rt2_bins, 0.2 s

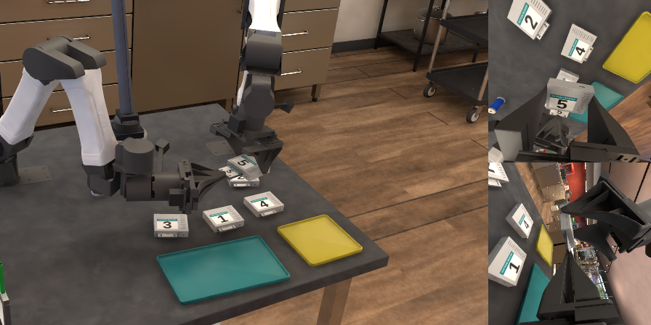R 351 87 123, 28 96 1, 0 -1 100, 2. L 338 171 133, 4 -15 -99, 95 30 -1, 69. Camera 1405 -461 857, -75 43 -51, 44 89 11

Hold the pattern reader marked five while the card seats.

0 127 128 128 127 130 131 255 128 127 128 128 127 122 35
